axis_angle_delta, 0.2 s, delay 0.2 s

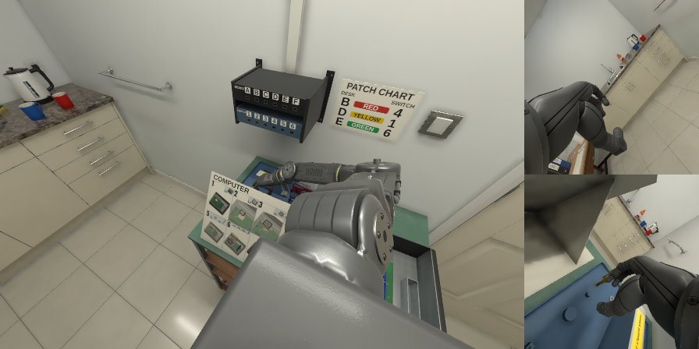R 356 -540 107, 15 -6 -99, 96 25 13, 37, tips 13 14 105, 20 63 105, 5 64 105, -8 34 56, -18 33 50. L 530 299 378, 41 8 -91, -90 15 -40, 28, tips 13 -11 91, 13 -67 92, 5 -36 62, -8 -34 55, -18 -33 50. Base. Head -60 46. Camera 91 -71 772, 35 -60 -72, -87 -50 0

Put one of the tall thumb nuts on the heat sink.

right position: 7.0 1.0 -1.6; rotation: 0.29 0.41 -0.87 24.7; gripper: 2.6; thumb: 0.0 0.8 -0.1; index: 0.0 -0.5 0.0; middle: 0.0 -0.6 -0.1; ring: 0.0 0.0 -0.1; little: 0.0 0.0 -0.1
left position: 0.1 0.0 0.0; gripper: 2.9; thumb: -0.1 0.1 0.0; index: 0.0 0.0 0.0; middle: 0.0 0.0 0.0; little: 0.0 0.0 0.0
base: 0.0 0.0 0.0
head: 0.1 0.0
